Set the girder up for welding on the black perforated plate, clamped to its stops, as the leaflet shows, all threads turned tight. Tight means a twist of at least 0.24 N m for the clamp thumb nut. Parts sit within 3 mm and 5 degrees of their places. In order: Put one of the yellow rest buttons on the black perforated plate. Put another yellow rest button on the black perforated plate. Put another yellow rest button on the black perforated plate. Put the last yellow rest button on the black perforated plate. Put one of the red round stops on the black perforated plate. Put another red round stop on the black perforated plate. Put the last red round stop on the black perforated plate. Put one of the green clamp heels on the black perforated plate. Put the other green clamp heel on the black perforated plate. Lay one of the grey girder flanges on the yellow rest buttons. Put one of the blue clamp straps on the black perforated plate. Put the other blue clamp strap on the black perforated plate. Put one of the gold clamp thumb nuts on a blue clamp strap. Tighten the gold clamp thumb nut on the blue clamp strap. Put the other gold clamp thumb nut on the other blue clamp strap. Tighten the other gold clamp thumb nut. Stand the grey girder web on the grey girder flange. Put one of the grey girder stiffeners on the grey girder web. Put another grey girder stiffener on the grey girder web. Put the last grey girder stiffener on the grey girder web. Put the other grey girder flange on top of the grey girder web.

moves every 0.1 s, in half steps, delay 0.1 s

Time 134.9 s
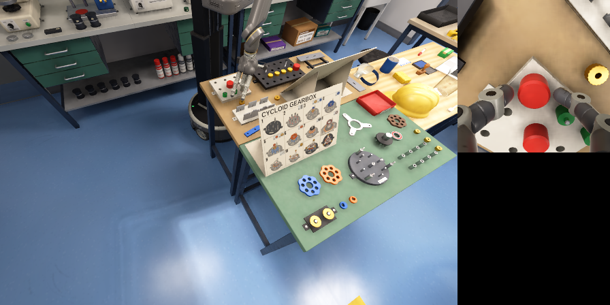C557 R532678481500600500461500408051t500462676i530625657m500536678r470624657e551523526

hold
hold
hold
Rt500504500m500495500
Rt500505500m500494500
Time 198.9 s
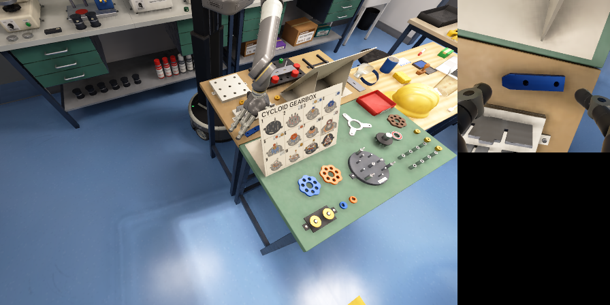C557 R540676407505600493420500440109t500433676i530625657m500565678r470623659e543569503

R502512500
R502522498
R500528498
R500530500
R502526500498500498500
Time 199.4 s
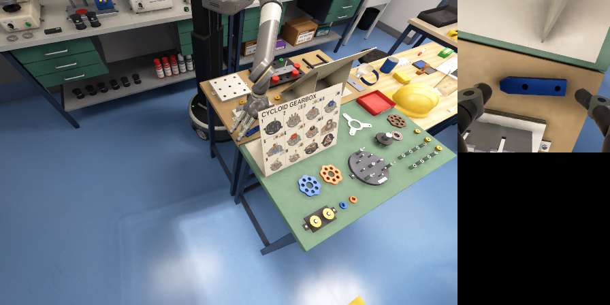C557 R540681407505600493420500440109t500433676i530625657m500565678r470623659e542573502

R502520500
R500512500
R498506500
hold
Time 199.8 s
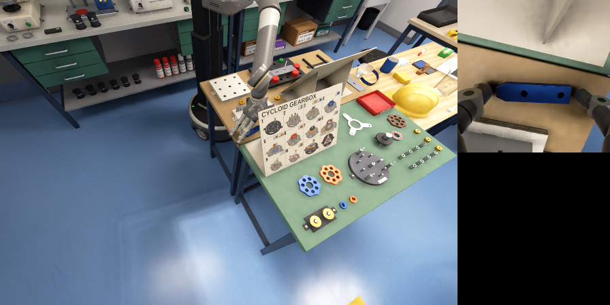C557 R540685407506600492420500440109t500433676i530625657m500565678r470623659e542575502

R500502502
hold
hold
Rt500504500m500496500r500502498
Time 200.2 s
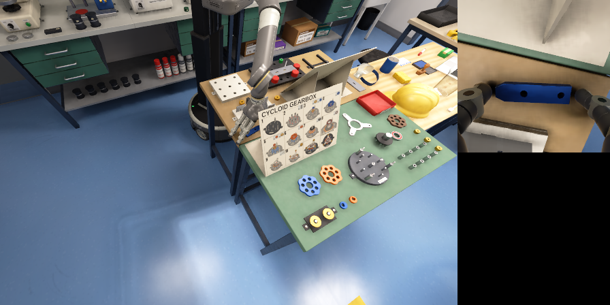C557 R540685407505600492420499440109t500433676i530625657m500565678r470623659e542575502

Rt500511500m500488500
Rt500501500m500498500
Rt500504500i500497503m500494500r500501499
Rt500506500i500493506m500490500r500497503
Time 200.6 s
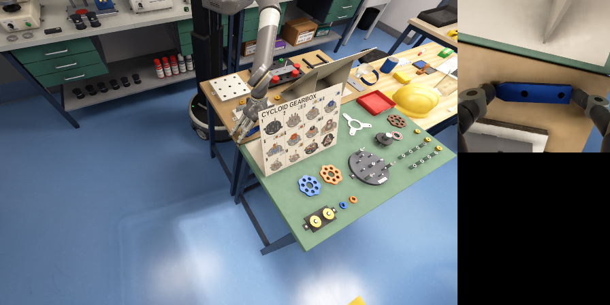C557 R540685407505600492420500440099t500438676i530624657m500560678r470622660e542575502

Rt500508500i500493506m500488500r500493506
R502502500500496500500t500509500i500492506m500488500r500491507
R506502501500484500500t500506500i500492506m500493500
R511502504500470500500i500493505r500498502
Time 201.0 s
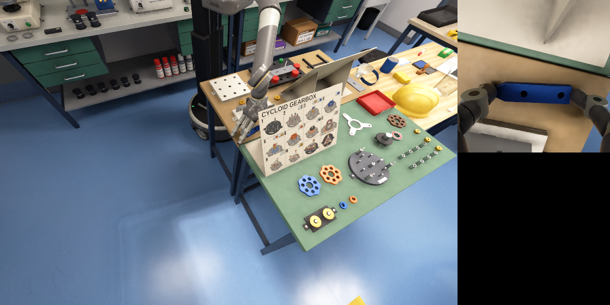C557 R540685407506600492424499435095t500440676i530615665m500558678r470613667e542575502

R515502505502458500500t500505500i500494504
R517500503502454500500i500497502m500492500r500502499
R517502503500458500500
R513502502500466500500i500498501
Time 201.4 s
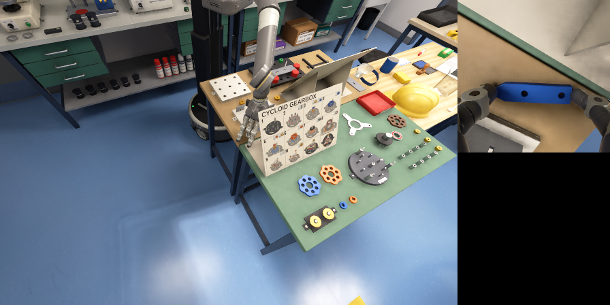C557 R544685408507600495448499415095t500440676i530609669m500559678r470613666e540574501

R509500502500480500500
Re503508504
R502502500r500499501
hold
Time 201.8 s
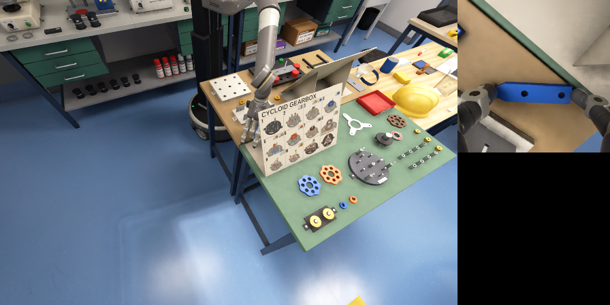C557 R545685408508600496456499410095t500440676i530607670m500558678r470615666e540575501

Rt500503500m500494500r500499500
Rt500501500m500498500
R500500500t500499500m500501500r500501499
Rt500498500m500502500r500505496
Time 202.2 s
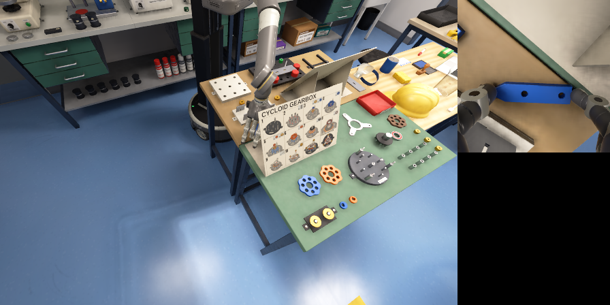C557 R545685408508600496456499410096t500440676i530607670m500559678r470609669e540575501

Rt500498500m500502500r500505496
Rr500505496
Rt500499500
R500496500
R500492500i500503498
R500482500t500499500i500510493
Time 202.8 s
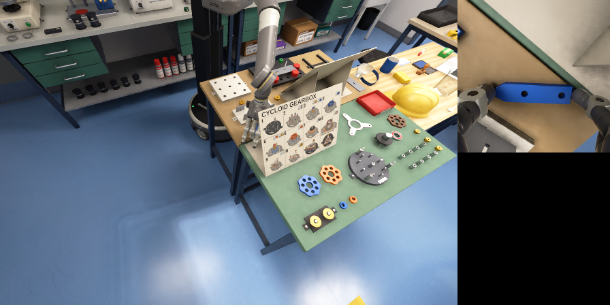C557 R545685408508600496456499410100t500438676i530608670m500561678r470609669e540574501

R500474502i500513491r500513490
R500468502i500512491r500512491
R500466500i500507494r500509493
R500476500i500503497r500505495
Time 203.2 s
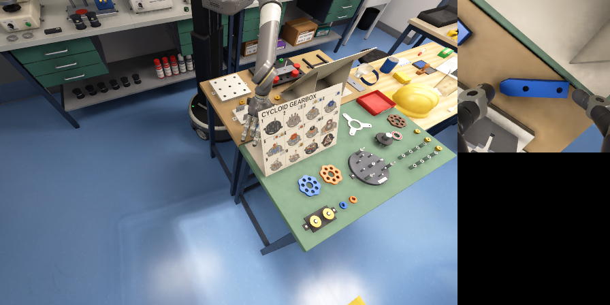C557 R545679408508600495455499410100t500437676i530622660m500561678r470619662e541569502

Ri500504496r500505496
R500500500
hold
R500494500t500504500i500504496m500495500
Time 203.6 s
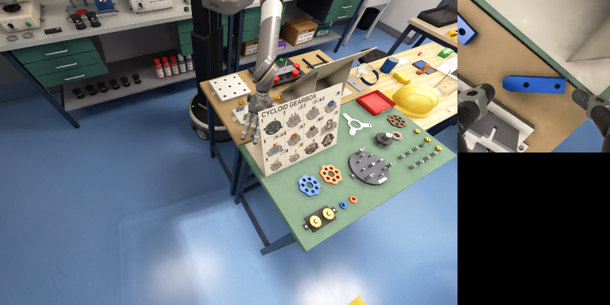C557 R545677408508600495456499410100t500437676i530620661m500561678r470621660e541568502

R499472506t500512500m500487500
R501450516m500487500
R505448544m500487495e539430531
R506458572t500505500m500488488e550416545
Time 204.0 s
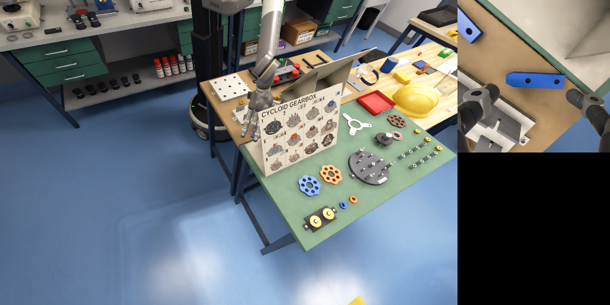C557 R545670410508600495455499410079t500447676i530620661m500549677r470623659e546558506

R526472580500488502500t500507496m500487484e550426549
R554488575501468504500t500510489m500489488
R587500550502448508500t500512484m500489494
R618504518502432512500t500512486m500490498
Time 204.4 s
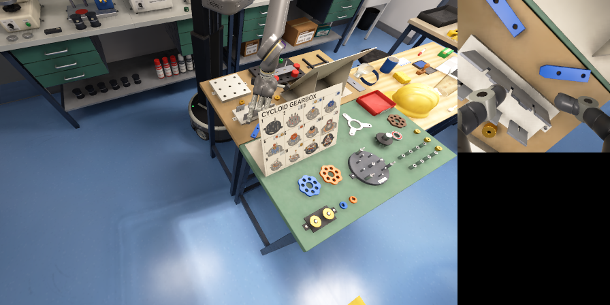C557 R553665427507600496470498404052t500457669i530620661m500532661r470623659e556546515

R626518496500428512500t500509491m500494499
R616538489498432509500t500506497m500496500
R584550490497450505500t500504499
R544554493498472502500t500504501m500498500
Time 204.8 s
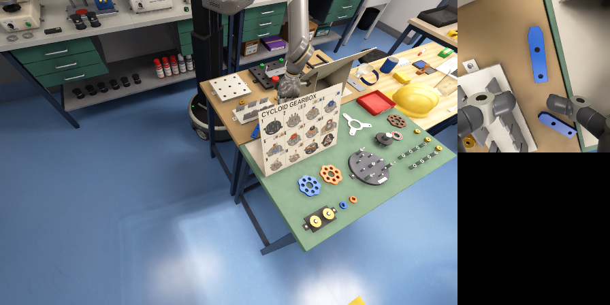C557 R579670426501600497522497402033t500468657i530620662m500524660r470623659e561559515

R514542497498490500500t500504501
R502518500
Rt500504500i500504496m500497499r500501499
R500498500i500505495m500499500r500502498
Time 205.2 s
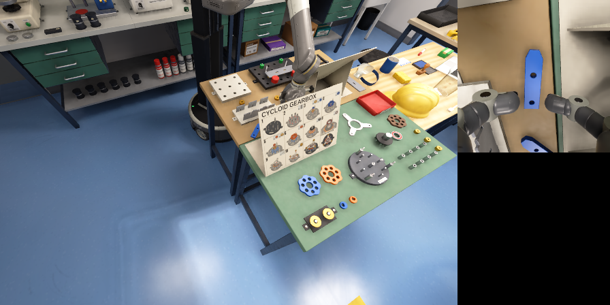C557 R582677426501600497529496404027t500472658i530619662m500523660r470623659e561564514

Rt500501499i500505496m500497499r500501499
R502508498t500501500m500501500r500503497
R502520498
R502532498i500504496r500504496
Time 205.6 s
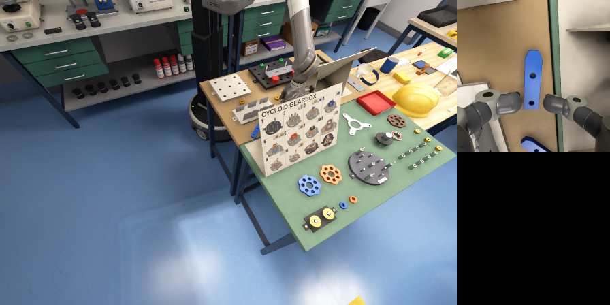C557 R582678426501600496529496404024t500474658i530622660m500521660r470622660e561565514

R500538498
R500534500
R498528502i500504496r500504496
R500518500
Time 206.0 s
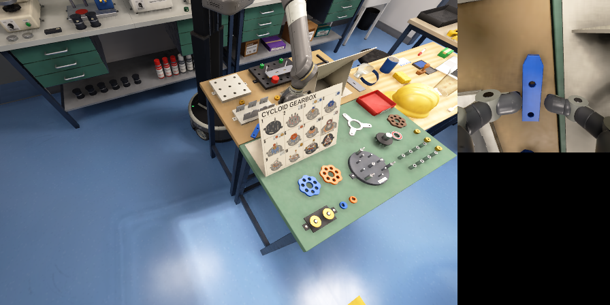C557 R582686425501600497529496404025t500474658i530622660m500522660r470622660e560571513

R500512500r500503497
R500506500
R500502500
hold
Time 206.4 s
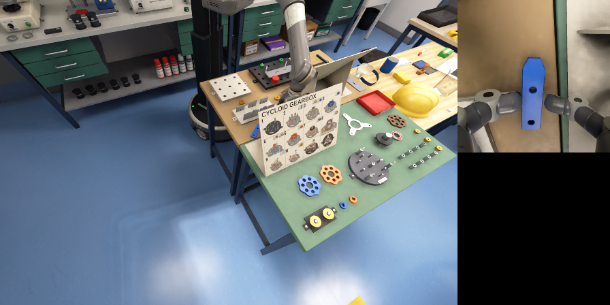C557 R582688425501600496529496404025t500475658i530622660m500523660r470621660e559572512

Rr500503497
Rt500501500i500503497r500504497
Rt500505500m500496500
hold
Rt500505500m500496500
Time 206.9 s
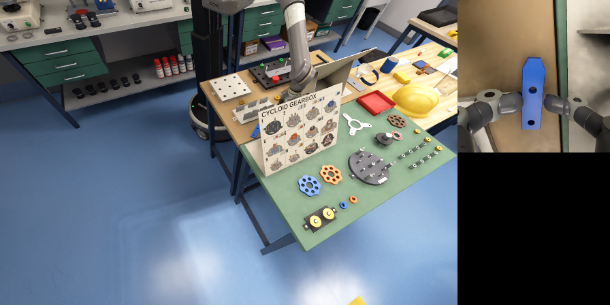C557 R582688425501600496529496404019t500477658i530621660m500520660r470624658e559572512

Rt500498500m500496501
Rt500502498i500503497m500495498r500499501
Rt500507496i500499500m500487493r500494505
R500500500502500500500t500513493i500496503m500481488r500493506
Ri500494504m500480487r500492506
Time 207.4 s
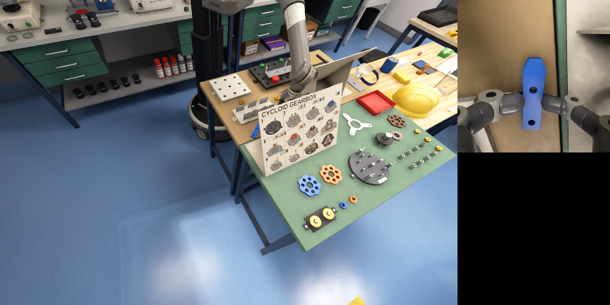C557 R582688425501600497529497404018t500477658i530616665m500519660r470620661e559573512

R500498500t500515492i500495503m500478487r500492506
R500496500i500497502r500492506
R500490500r500492505
R500486500i500501500r500492505
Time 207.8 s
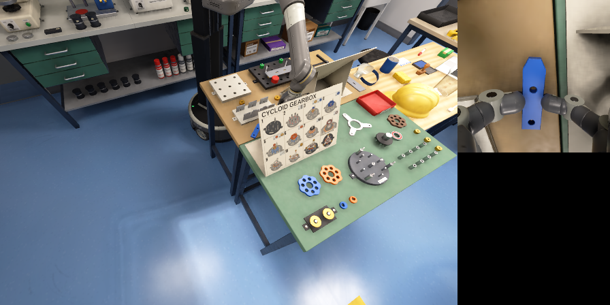C557 R582687425501600497529497404018t500478659i530607671m500519660r470610668e559572512

R498468502r500492505
R496444503i500502499r500492505e511458514
R485418509500506500500i500499500r500492504
R467406521500514500500
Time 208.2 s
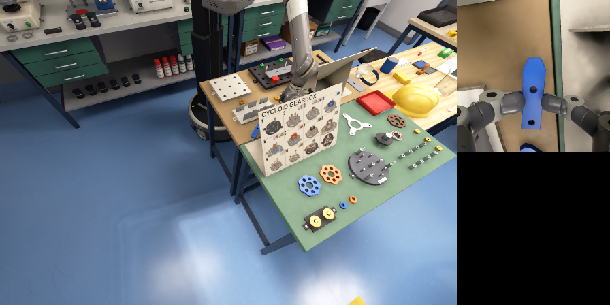C557 R581676426501600497527496404018t500478659i530608670m500519660r470600674e561562515

R451422540500524500500i500500499r500496502
R433456564502536502500r500496501
R438484588504544501500
R456496607504548501500e531438563
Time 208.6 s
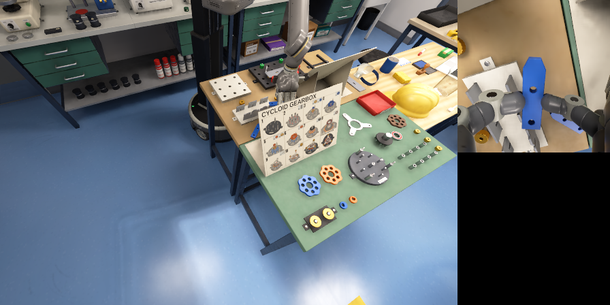C557 R569665439501600497503496400018t500478659i530602674m500519660r470594676e564542524

R473500622502550502500
R484500627502550502500
R491500628504548501500
R495500627504548501500
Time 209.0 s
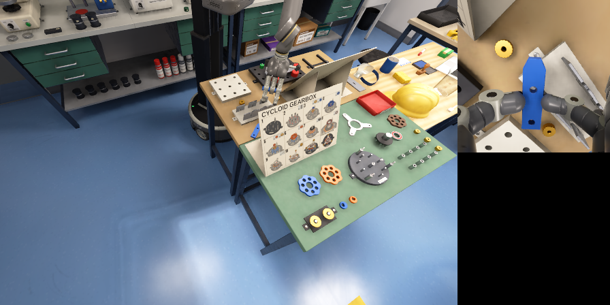C557 R564665466501600497466498406018t500478659i530602674m500519660r470594676e571529541

R498500627504546501500
R501500628504546501500e524470583
R500500626502546500500e523474585
R500502626502546500500e517474586
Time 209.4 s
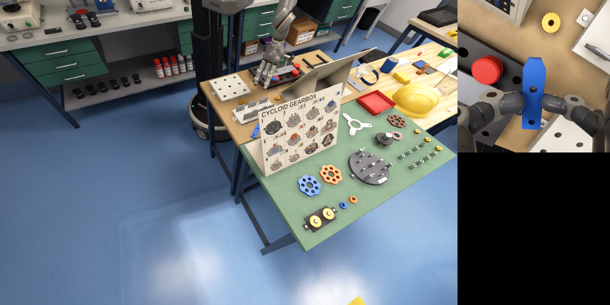C557 R564665494500600499435499424018t500478659i530602674m500519660r470594676e575521559

R500504626502546500500
R502506624502544500500
R502508602504536499500
R500510573504526501500
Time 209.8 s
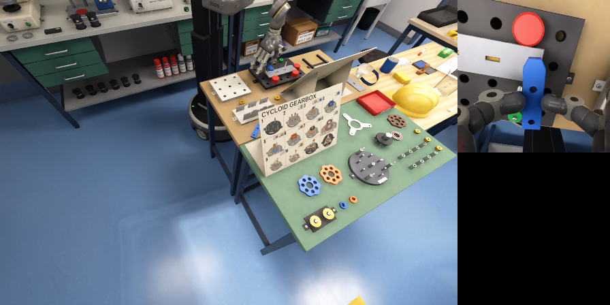C557 R565666518501600499416500446018t500478659i530602674m500519660r470594676e577517573

R499510539502514502500
R499504515
hold
hold
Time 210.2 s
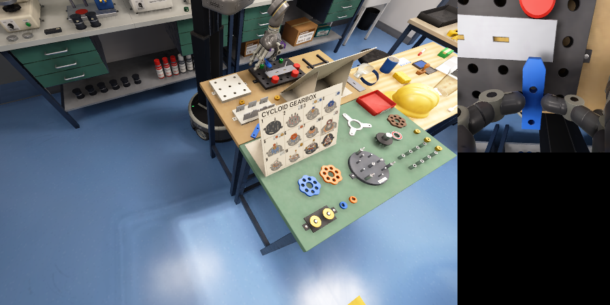C557 R565668525500600500411500455018t500478659i530602674m500519660r470594676e577517579

R500500498
R502504498
R502506500502500498500
R502510500
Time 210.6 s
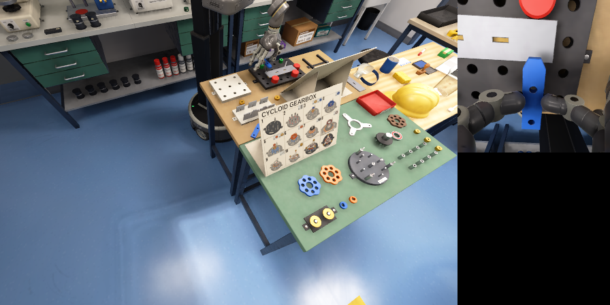C557 R565669525501600501411501454018t500478659i530602674m500519660r470594676e578517578

R500512500
R500516500
R500518500
R500518500
